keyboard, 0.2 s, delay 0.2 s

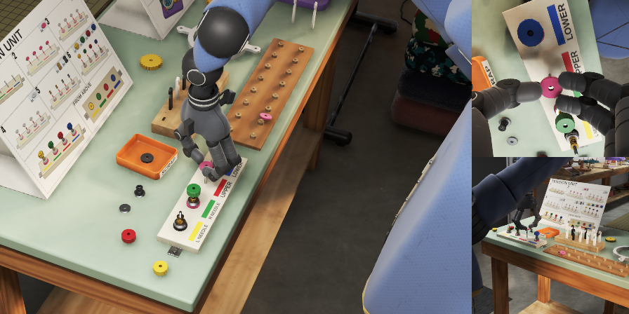R 4 1142 1162, 5 100 2, 72 -2 -69, 16, tips 0 -21 158, 15 18 160, -15 18 160. Base. Camera 2071, 4 69 72, 100 -6 0

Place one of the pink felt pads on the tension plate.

> f4 s1 x15
